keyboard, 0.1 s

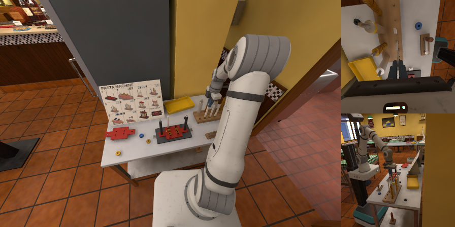R 268 548 568, 0 100 0, 20 0 -98, 5. Base. Camera 721, 0 75 66, 100 0 0

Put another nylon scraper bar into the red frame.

> a17 r3 s7 x5
